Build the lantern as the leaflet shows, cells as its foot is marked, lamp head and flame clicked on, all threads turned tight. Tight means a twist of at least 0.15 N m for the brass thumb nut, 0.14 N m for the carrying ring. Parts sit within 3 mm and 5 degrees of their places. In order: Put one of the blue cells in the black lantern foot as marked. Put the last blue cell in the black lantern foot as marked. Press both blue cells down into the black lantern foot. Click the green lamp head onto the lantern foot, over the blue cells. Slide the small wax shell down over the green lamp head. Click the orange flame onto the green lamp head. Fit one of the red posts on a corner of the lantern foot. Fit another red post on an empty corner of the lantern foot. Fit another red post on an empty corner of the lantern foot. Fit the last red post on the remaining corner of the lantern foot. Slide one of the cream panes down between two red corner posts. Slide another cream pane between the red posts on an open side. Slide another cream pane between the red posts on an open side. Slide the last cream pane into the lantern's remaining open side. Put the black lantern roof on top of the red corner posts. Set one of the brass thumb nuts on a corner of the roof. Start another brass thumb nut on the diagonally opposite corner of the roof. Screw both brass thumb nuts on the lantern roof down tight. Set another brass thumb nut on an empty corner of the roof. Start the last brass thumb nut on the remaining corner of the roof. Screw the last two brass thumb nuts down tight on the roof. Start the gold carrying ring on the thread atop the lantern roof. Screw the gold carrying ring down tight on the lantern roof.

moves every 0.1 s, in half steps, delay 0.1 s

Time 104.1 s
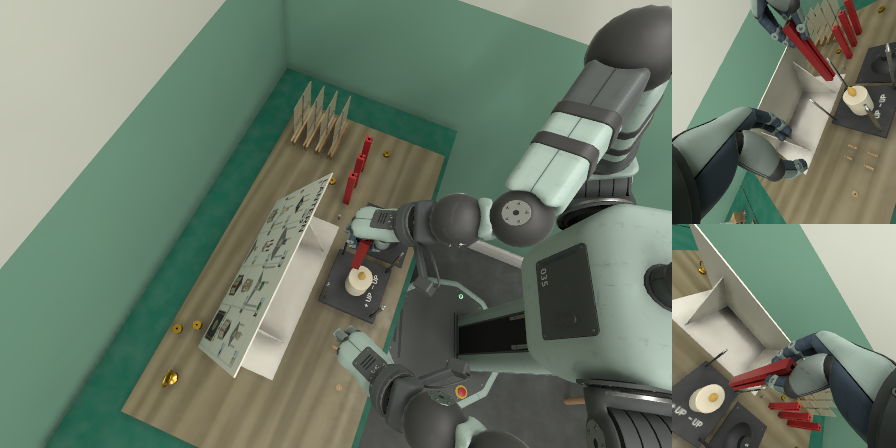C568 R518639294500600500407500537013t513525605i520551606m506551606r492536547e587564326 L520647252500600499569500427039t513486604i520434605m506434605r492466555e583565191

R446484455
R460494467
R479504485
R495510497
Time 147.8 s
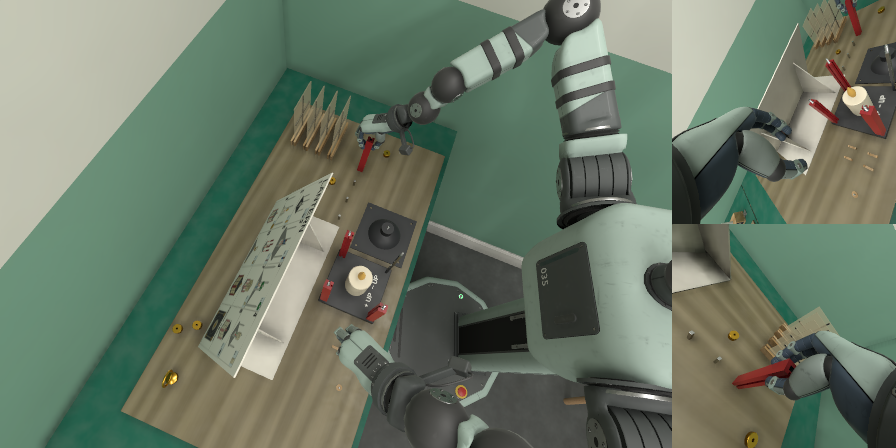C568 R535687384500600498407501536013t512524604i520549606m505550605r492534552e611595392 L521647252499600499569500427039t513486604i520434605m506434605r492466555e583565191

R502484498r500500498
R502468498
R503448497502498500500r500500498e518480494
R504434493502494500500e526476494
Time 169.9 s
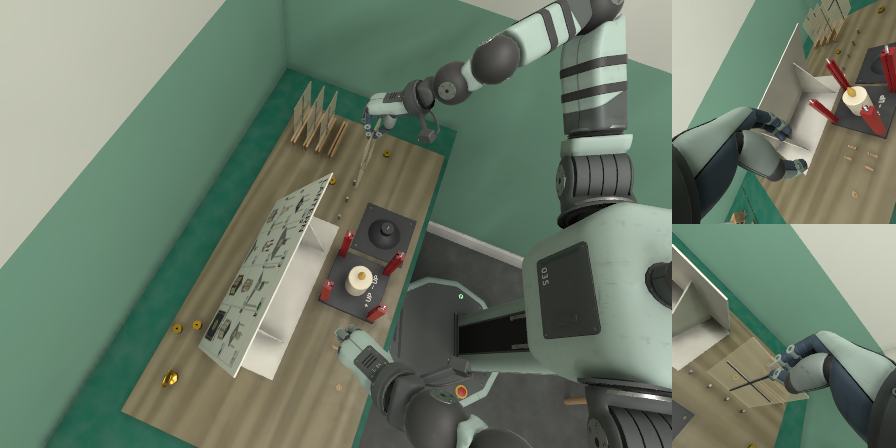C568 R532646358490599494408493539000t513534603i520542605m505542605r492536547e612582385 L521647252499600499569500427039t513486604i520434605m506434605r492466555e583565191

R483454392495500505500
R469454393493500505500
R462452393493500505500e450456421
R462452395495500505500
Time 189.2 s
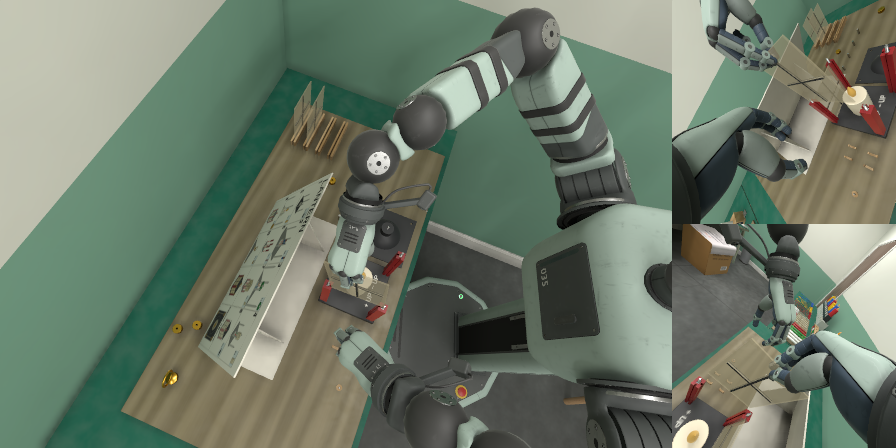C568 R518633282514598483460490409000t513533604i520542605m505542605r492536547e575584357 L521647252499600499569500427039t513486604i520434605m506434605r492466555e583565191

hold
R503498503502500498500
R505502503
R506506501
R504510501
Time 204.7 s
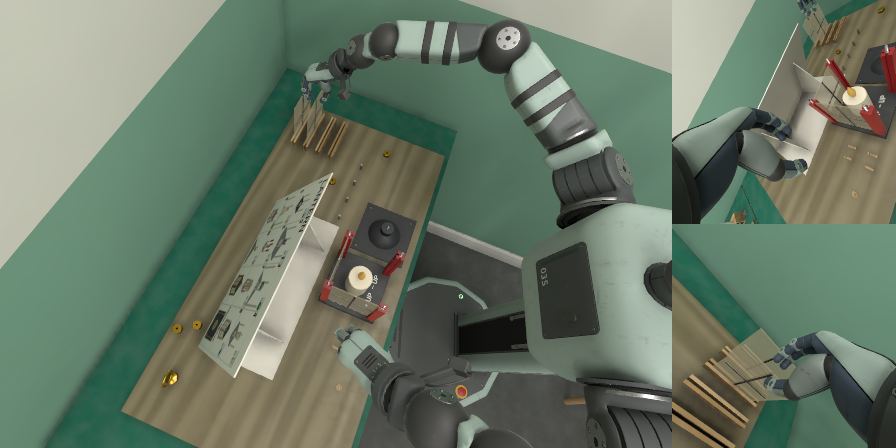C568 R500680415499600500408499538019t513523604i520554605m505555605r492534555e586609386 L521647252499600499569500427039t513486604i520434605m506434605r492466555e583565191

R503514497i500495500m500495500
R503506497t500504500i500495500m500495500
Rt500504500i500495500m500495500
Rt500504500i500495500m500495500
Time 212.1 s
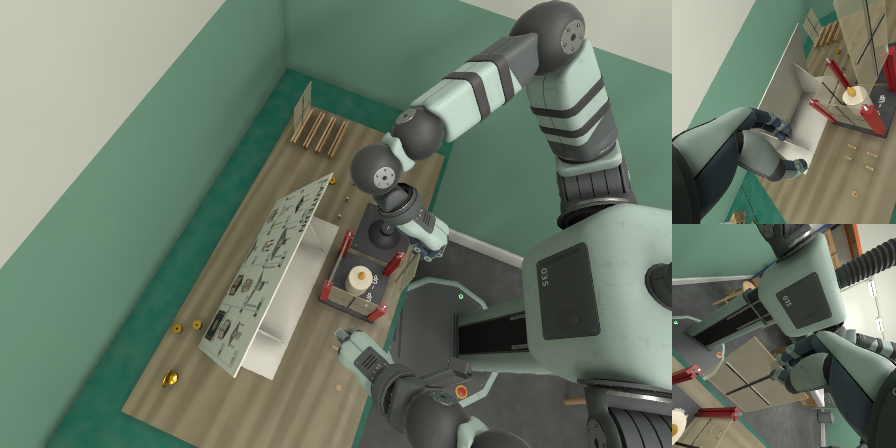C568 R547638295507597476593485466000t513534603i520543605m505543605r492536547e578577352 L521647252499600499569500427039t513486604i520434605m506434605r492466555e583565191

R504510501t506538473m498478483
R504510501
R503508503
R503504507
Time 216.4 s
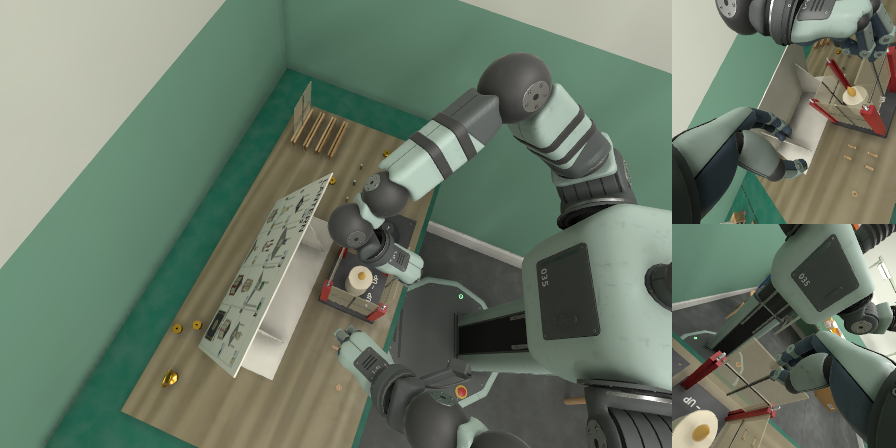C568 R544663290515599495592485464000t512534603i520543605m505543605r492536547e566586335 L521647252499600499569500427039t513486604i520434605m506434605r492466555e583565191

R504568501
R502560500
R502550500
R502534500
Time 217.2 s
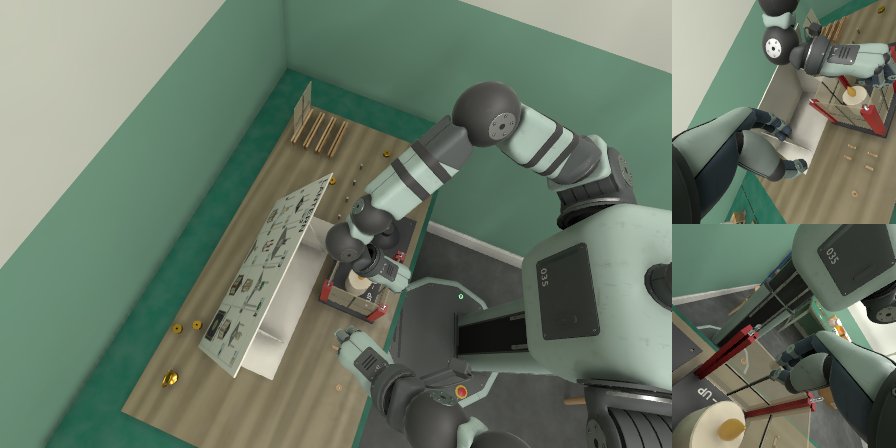C568 R544679290514599495592485464000t512534603i520543605m505543605r492536547e561593332 L521647252499600499569500427039t513486604i520434605m506434605r492466555e583565191

hold
Rt503531483i494481490m498482488
Rt500511496i498493498m500493497
Rt500499500i500501500m500501500
hold
Rt500500499i500501499m499501499
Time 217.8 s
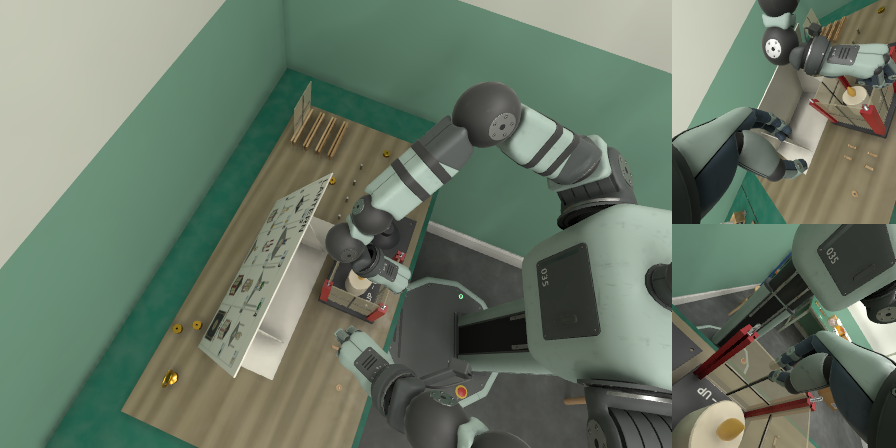C568 R544679290514599495592485464000t512531604i520543606m505544605r492536547e561593332 L521647252499600499569500427039t513486604i520434605m506434605r492466555e583565191

R502490502i500503500
R502474502t500499499i500505499m500503500
R502450502500502500500t500495500i500511499m500507500r500499502
R500436508500506500500t500490500i500516498m500510500r500498505
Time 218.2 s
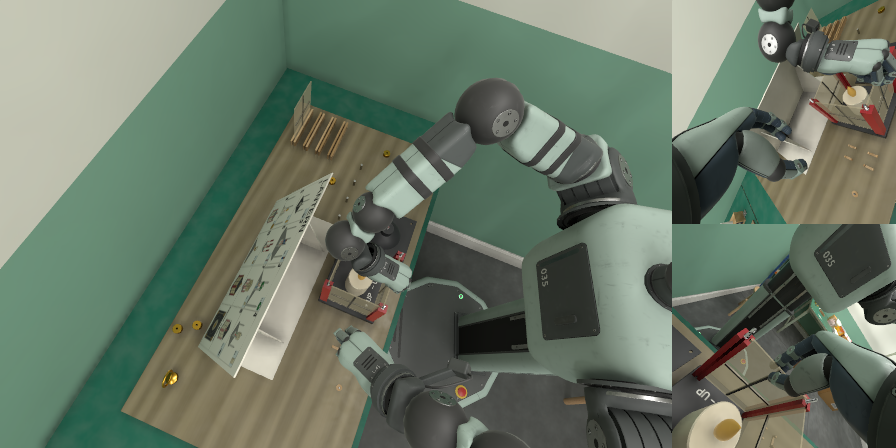C568 R544674290514599495592485464005t512530603i520547605m505547605r492536547e563590333 L521647252500600499569500427039t513486604i520434605m506434605r492466555e583565191

R493440539500520500500t500488501i500513499m500512500r500498506
R484454572502536500500t500492501i500507501m500509501r500499505
R476476597502550498500t500497501i500502501r500500504
R472494606502556498500
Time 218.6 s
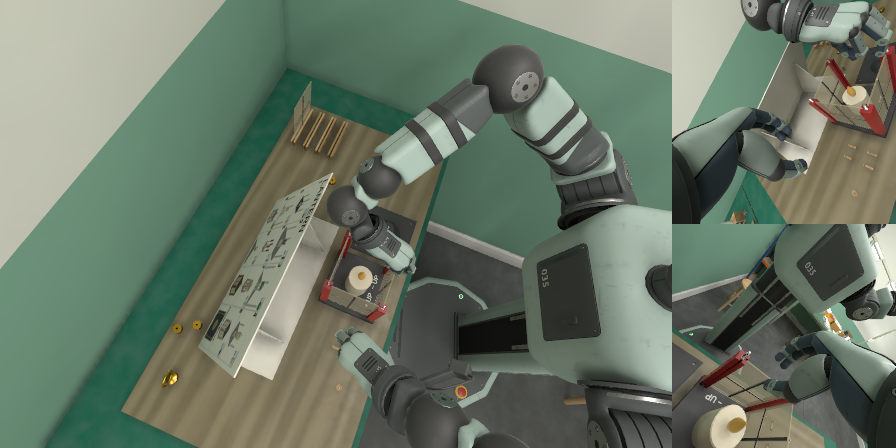C568 R541664302513599493581485444028t512519604i520560606m505559605r492534554e569586347 L521647252499600499569500427039t513486604i520434605m506434605r492466555e583565191

R469502610504558499500
R471502610504558499500
R472502608504558499500
R472502608504558499500e537526574
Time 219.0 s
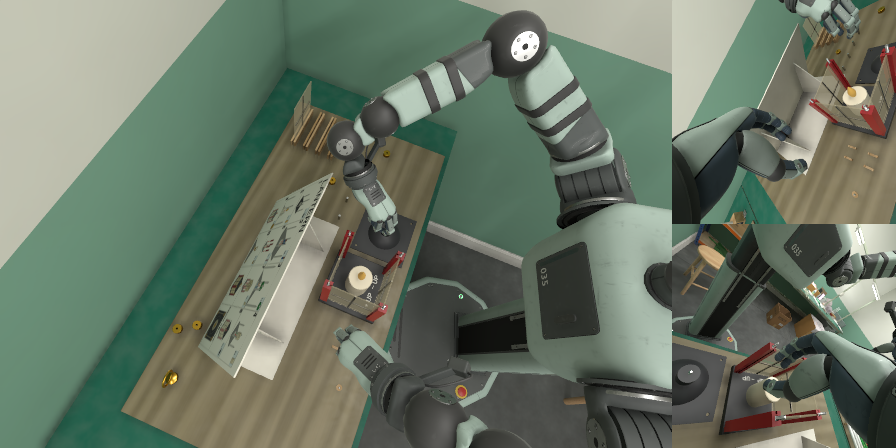C568 R534665325511599490550486415028t512519605i520560606m505559605r492534555e577588365 L521647252499600499569500427039t513486604i520434605m506434605r492466555e583565191

R470502608504558499500
R472502608504558499500
R470502608505558497500
R470500606504560499500
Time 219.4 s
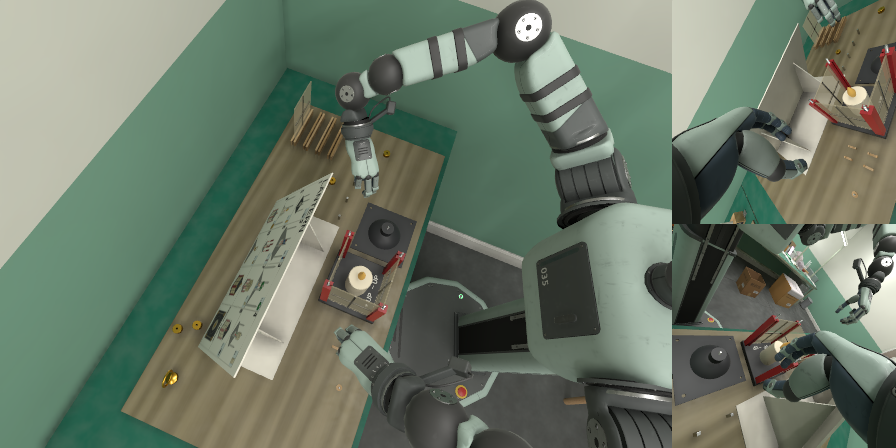C568 R527666348508599488510488401028t512519605i520560606m505559605r492534555e585593378 L521647252499600499569500427039t513486604i520434605m506434605r492466555e583565191

R471502604504558499500
R471500604504558499500
R470502596504558499500
R469502585506558499500
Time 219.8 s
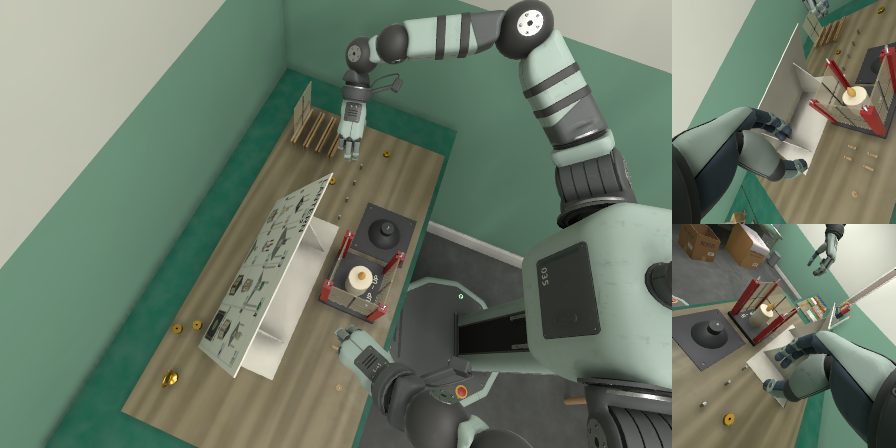C568 R521666370504599488468490406028t512519605i520560606m505559605r492534555e590598385 L521647252499600499569500427039t513486604i520434605m506434605r492466555e583565191

R465502572506558499500
R464500562504558499500
R465500556504560499500
R463500553504558499500
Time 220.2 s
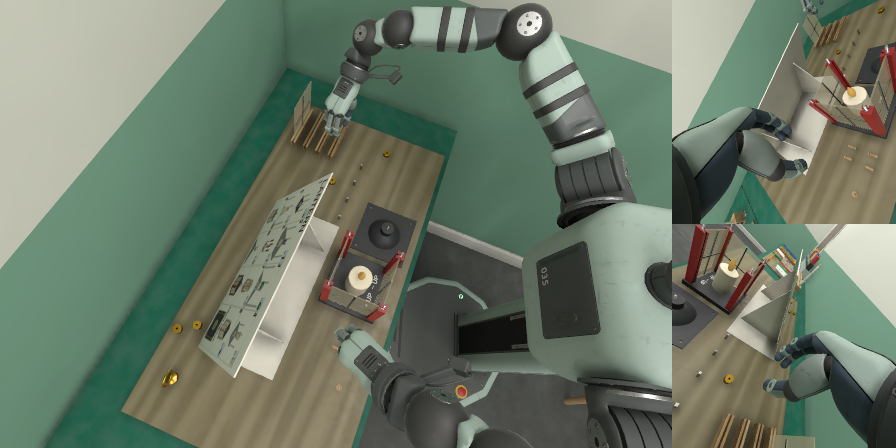C568 R513667384501600490432494427028t512519605i520560606m505559605r492534555e593601388 L521647252499600499569500427039t513486604i520434605m506434605r492466555e583565191

R463500553504558499500
R463502553504558499500
R463500553504560499500
R463500553506558499500
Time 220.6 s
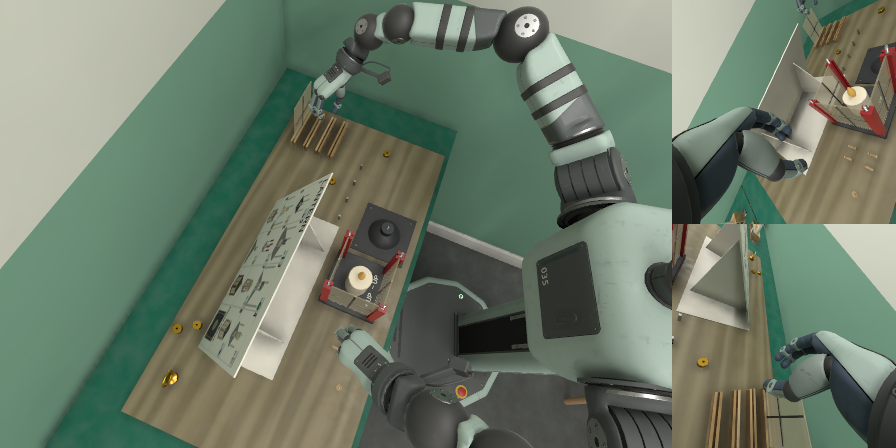C568 R505668396499600493408496462028t512519605i520560606m505559605r492534555e592603388 L521647252499600499569500427039t513486604i520434605m506434605r492466555e583565191

R463500553506558499500
R463500553504558499500
R463502553504560499500
R463502553504558499500
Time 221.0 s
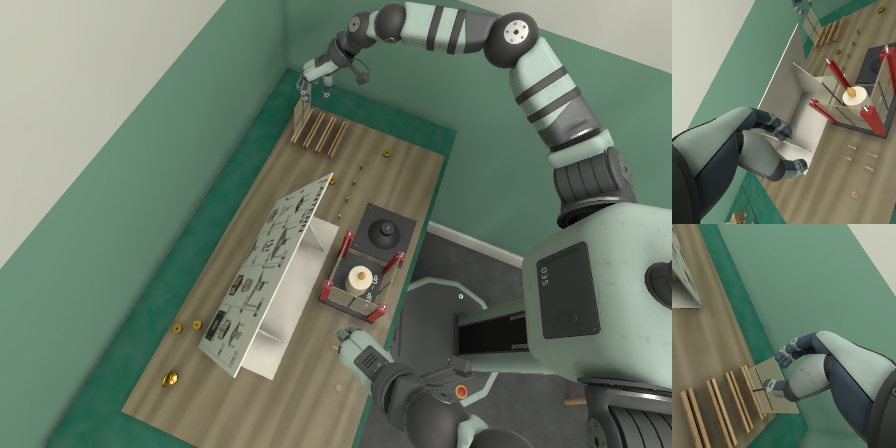C568 R497668409498600496400499504028t512519605i520560606m505559605r492534555e586605384 L521647252499600499569500427039t513486604i520434605m506434605r492466555e583565191

R467500548504552499500
R472502541504546499500
R482518527504532499500
R493532513502518500500
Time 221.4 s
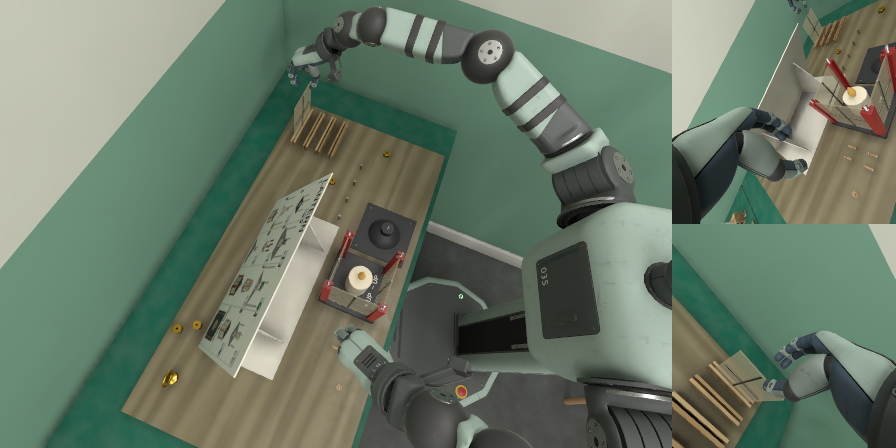C568 R491670418499600499407499536028t512519605i520560606m505559605r492534555e576610377 L521647252499600499569500427039t513486604i520434605m506434605r492466555e583565191

R499530504502506500500
R503518503
hold
R503500497
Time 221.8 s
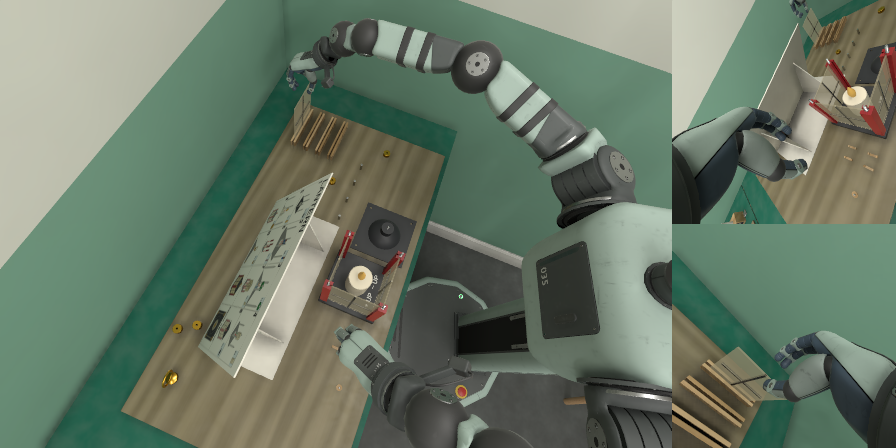C568 R490675419499600500408499538028t512519605i520560606m505559605r492534555e575613377 L521647252499600499569500427039t513486604i520434605m506434605r492466555e583565191

hold
hold
hold
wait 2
R505496495
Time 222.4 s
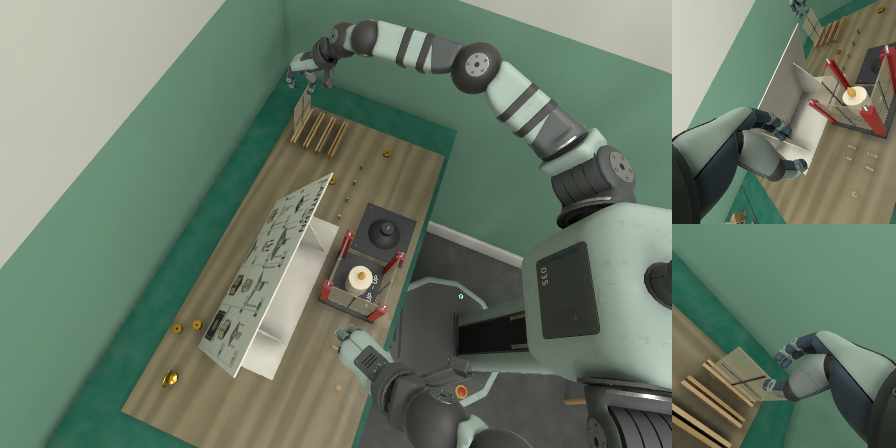C568 R490675419499600500408499538028t512519605i520560606m505559605r492534555e575613377 L521647252499600499569500427039t513486604i520434605m506434605r492466555e583565191

hold
R503496495
hold
hold
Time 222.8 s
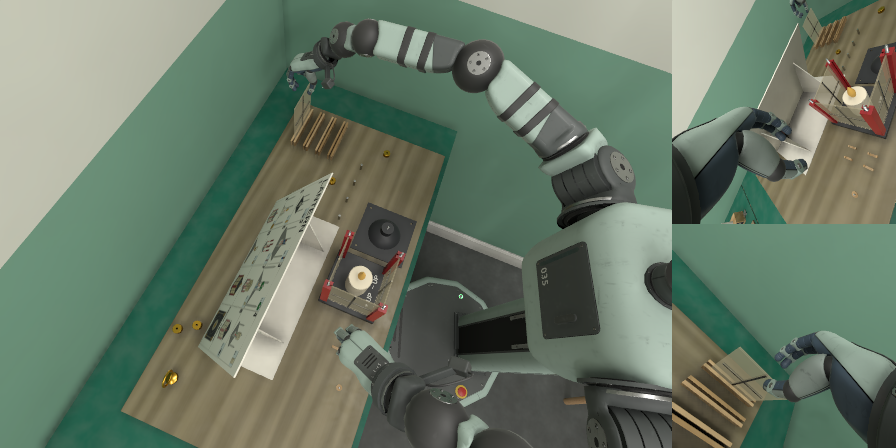C568 R490675418499600500408499538028t512519605i520560606m505559605r492534555e575612377 L521647252499600499569500427039t513486604i520434605m506434605r492466555e583565191

hold
R505510497t500505500i500496500m500496500
R505524497t500507500i500494500m500495500
R504530499i500494500m500494500
R504528499t500506500i500494500m500494500
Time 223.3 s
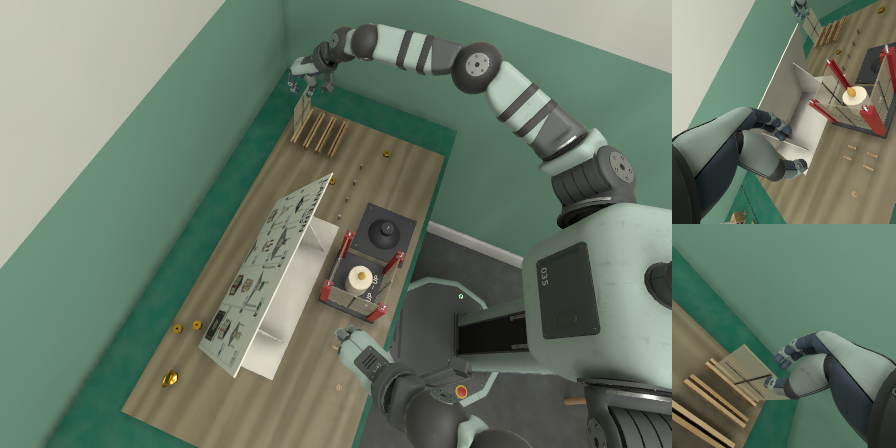C568 R490679418499600500408499538017t512525605i520555606m505555606r492534555e575614377 L521647252499600499569500427039t513486604i520434605m506434605r492466555e583565191

R503522497t500505500i500494500m500494500
R503514497t500505500i500494500m500494500
R503506497t500505500i500494500m500494500
Rt500505500i500494500m500494500
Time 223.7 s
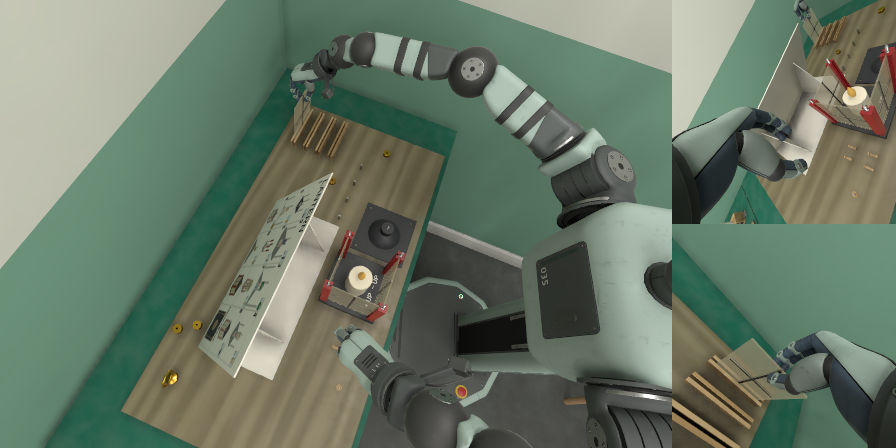C568 R491683418499600500408499538005t513531605i520548606m505548606r492534555e575617378 L521647252499600499569500427039t513486604i520434605m506434605r492466555e583565191

Rt500506500i500494500m500494500
Rt501509497i499495498m500495498
Rt504527486i497487493m499488492r500500498
Rt507541471i494480488m498481485
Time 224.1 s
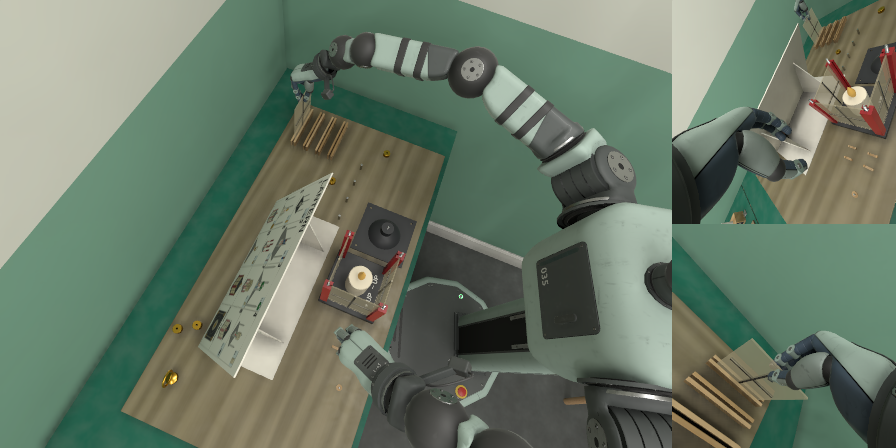C568 R491683418499600500408499538000t513533605i520544605m505544606r492534555e575617378 L521647252499600499569500427039t513486604i520434605m506434605r492466555e583565191

Rt508543466i494478486m498479484r500500497
Ri492477487m498478485
Rt508542467i493477486m498478484r500500498
Rr500500498
Ri493476486r500500498
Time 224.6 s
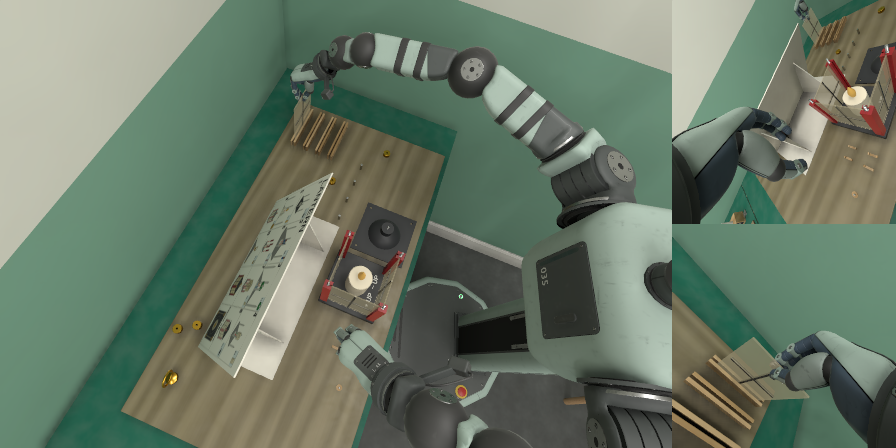C568 R490683418499600500408499538000t513535604i520544605m505544605r492534551e575617378 L521647252499600499569500427039t513486604i520434605m506434605r492466555e583565191

hold
Rr500500498
R505484497
R505468497
R506448491500498500500r500501498e502482498
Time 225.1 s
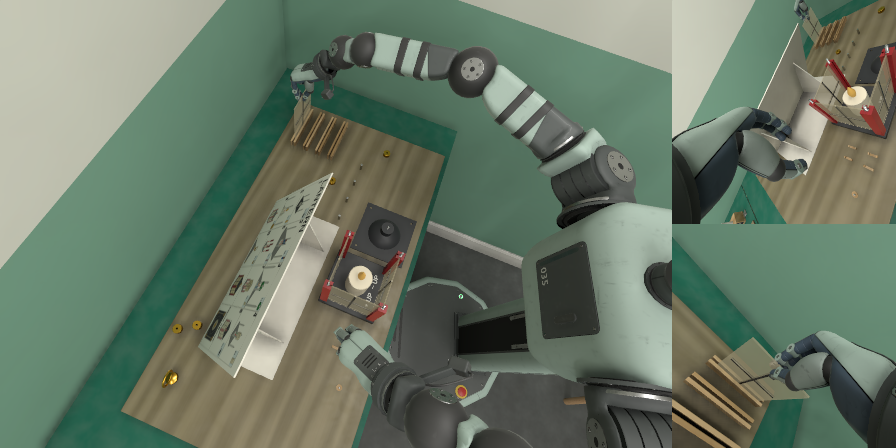C568 R490681419499600500408499538000t513535604i520544605m505544605r492534549e575615378 L521647252499600499569500427039t513486604i520434605m506434605r492466555e583565191

R510434482498494500500
R520428455496482501500
R533428427496470501500
R541430407493462503500
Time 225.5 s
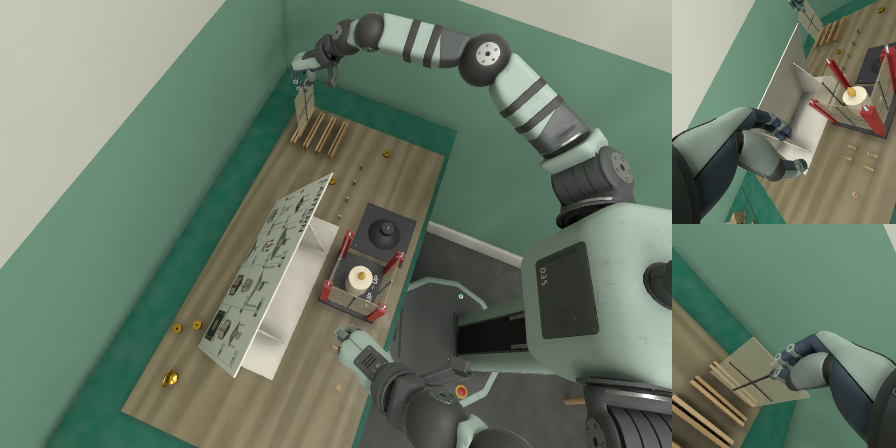C568 R493668412498600498405499530000t513535604i520544605m505544605r492535547e583605382 L521647252500600499569500427039t513486604i520434605m506434605r492466555e583565191

R543432397493458503500
R542434395492456500500
R542434395492456500500
R540434394491456502500
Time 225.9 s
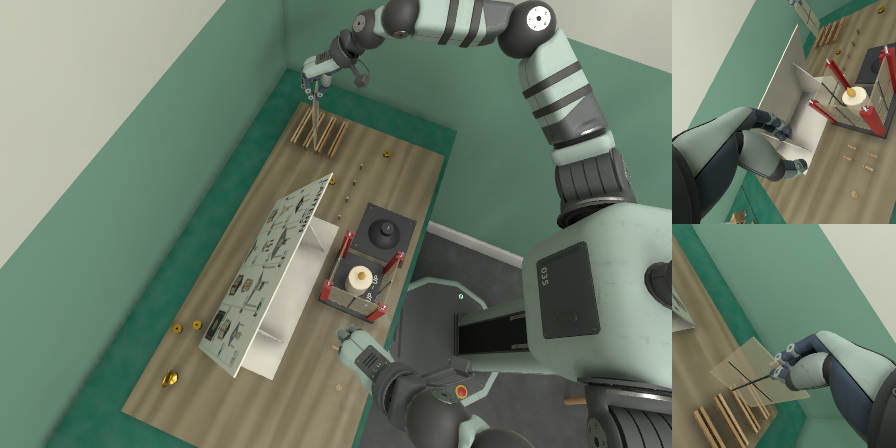C568 R501655391498600493400498500000t513535604i520544605m505544605r492535547e595596386 L521647252499600499569500427039t513486604i520434605m506434605r492466555e583565191

R542436395491456502500
R544438393492454500500
R545444391492454500500
R544456387491452502500e508492500
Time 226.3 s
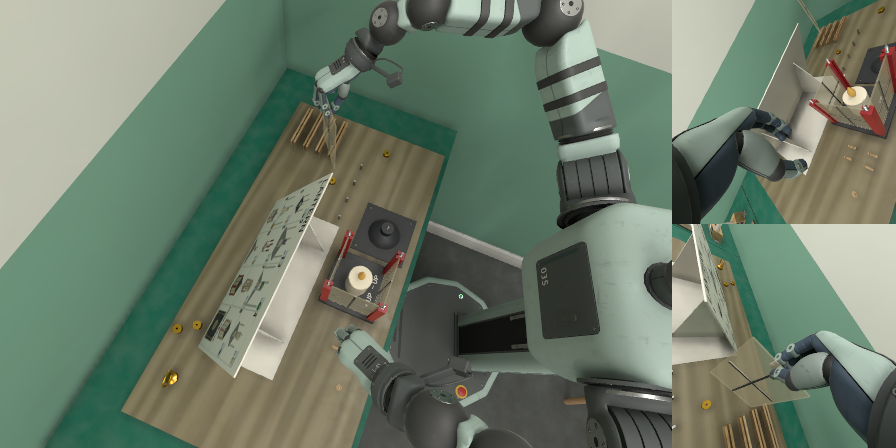C568 R510642369500599487405496468000t513535604i520544605m505544605r492535547e602591387 L521647252499600499569500427039t513486604i520434605m506434605r492466555e583565191

R544468385491452502500e502498500
R547478383491450502500
R547480381491450502500
R547482381491450502500
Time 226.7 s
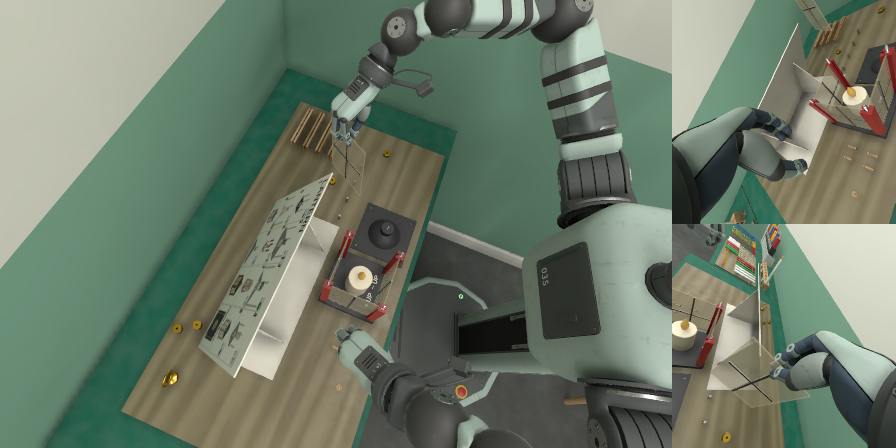C568 R519636345503598482422491437000t513535604i520544605m505544605r492535547e602590386 L521647252499600499569500427039t513486604i520434605m506434605r492466555e583565191

R547482383491452502500
R542484393492454500500
R537486406492460500500
R531492427494468501500
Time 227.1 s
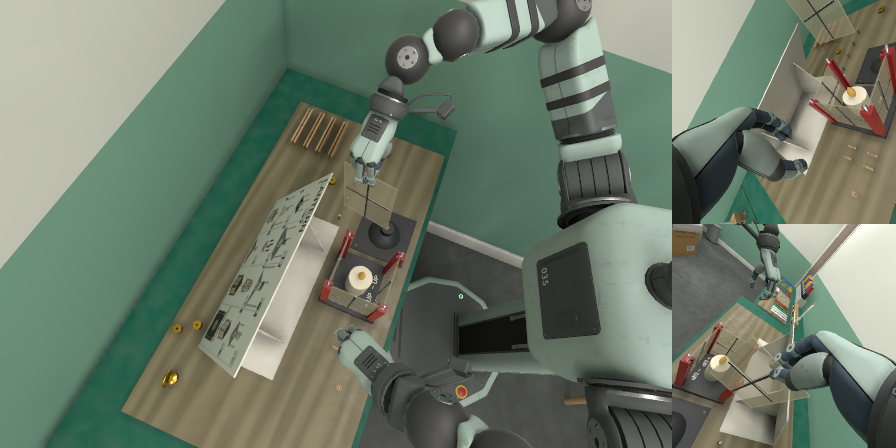C568 R528632322509597479448487416000t513535604i520544605m505544605r492535547e597588383 L521647252499600499569500427039t513486604i520434605m506434605r492466555e583565191

R524498448496478501500
R515506471498488502500
R507510489
hold
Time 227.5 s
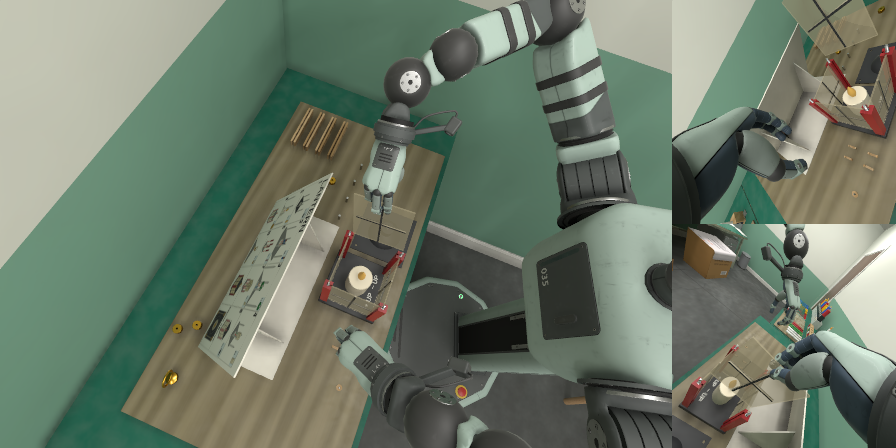C568 R531633312511597478460484410000t513535604i520544605m505544605r492535547e595588382 L521647252499600499569500427039t513486604i520434605m506434605r492466555e583565191

hold
R502500500
hold
Rt507541468i493475484r499501500
hold
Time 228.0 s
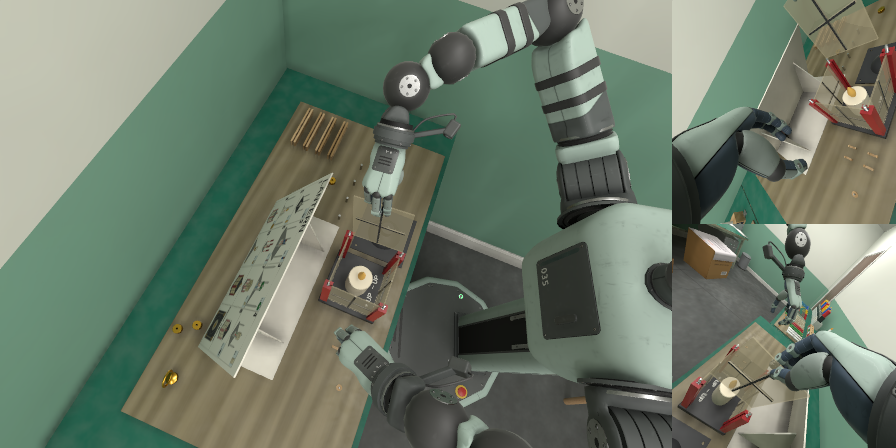C568 R531633312511597478460484410000t512535604i520544605m505544605r491536547e595588382 L521647252499600499569500427039t513486604i520434605m506434605r492466555e583565191

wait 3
R500500500
R500500502
hold
hold
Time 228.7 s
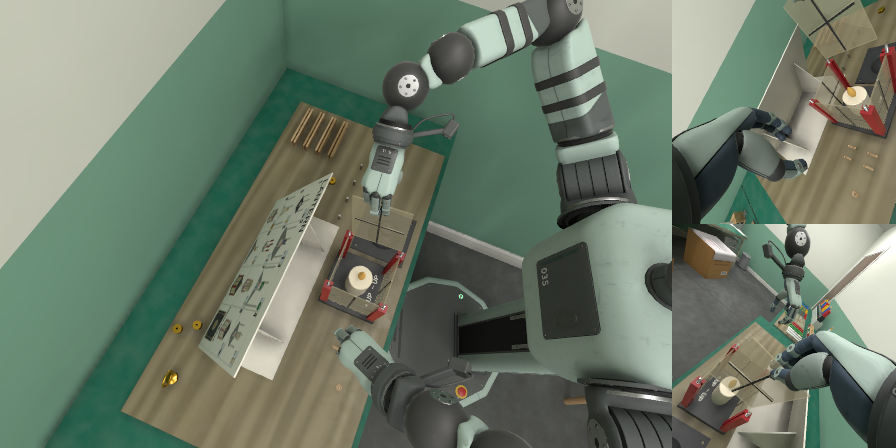C568 R531634313511597478460484410000t512535604i520544605m505544605r491536547e595588382 L521647252499600499569500427039t513486604i520434605m506434605r492466555e583565191

hold
R504498499502500498500
R505498497508500494500
R503502497510498492500
R501506496
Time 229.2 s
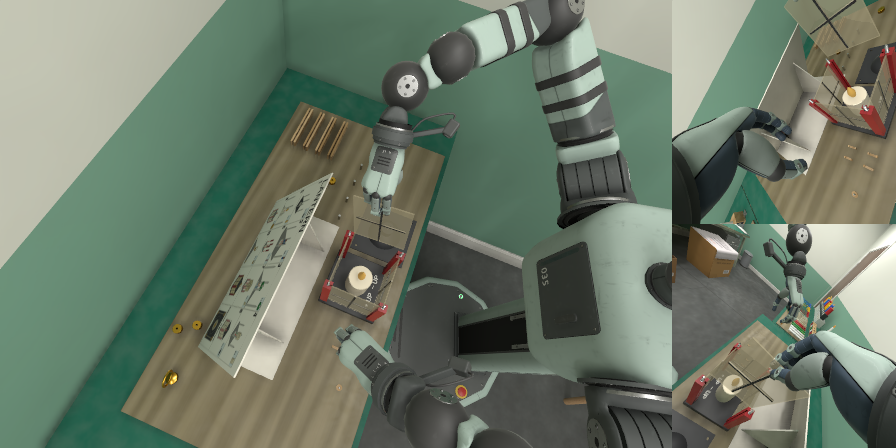C568 R531634313514597482460489409000t512535604i520544605m505544605r491536547e593586380 L521647252499600499569500427039t513486604i520434605m506434605r492466555e583565191

R502510498503500497500
R502510500
R504510501
R504510499
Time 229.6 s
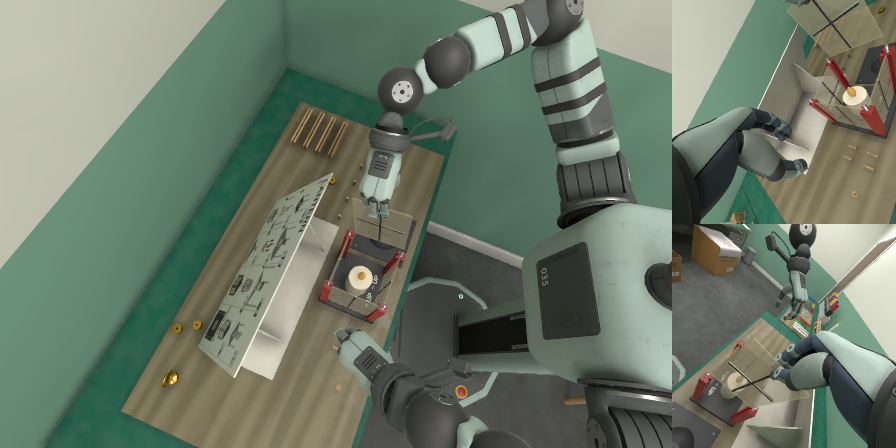C568 R531636313516597483460491409000t512535604i520544605m505544605r491536547e593587379 L521647252499600499569500427039t513486604i520434605m506434605r492466555e583565191

R502512498e491510502
R502512498e491510502
R502510500e494508501
R502510500
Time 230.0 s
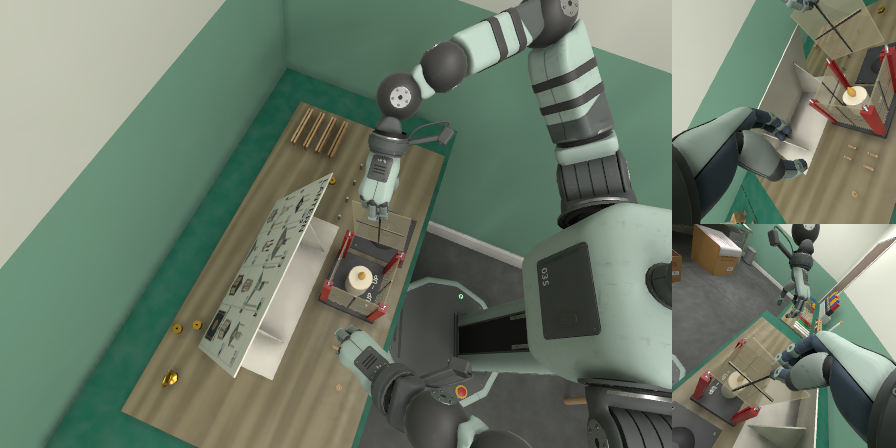C568 R531639313516597483460491409000t512535604i520544605m505544605r491536547e592588380 L521647252499600499569500427039t513486604i520434605m506434605r492466555e583565191

R502510498
R500508498
R498506500
R494502501
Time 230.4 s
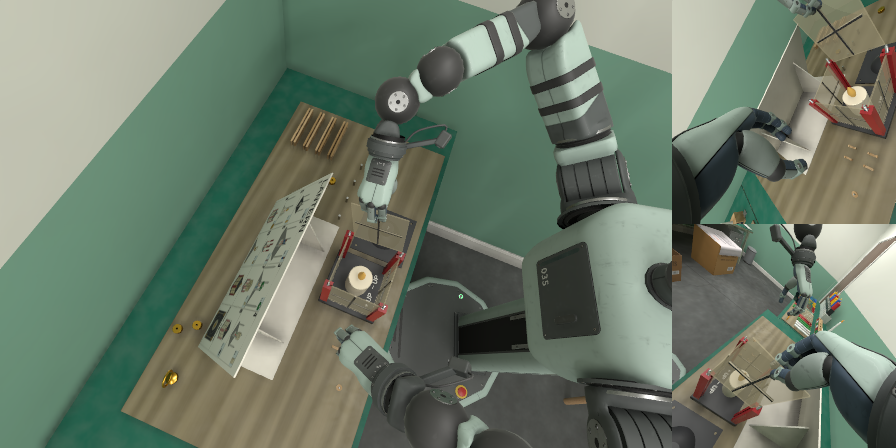C568 R531641313516597483460491409000t512535604i520544605m505544605r491536547e591589380 L521647252499600499569500427039t513486604i520434605m506434605r492466555e583565191

R495498497
R498498491
R500498490502500500500
R500500490502500502500
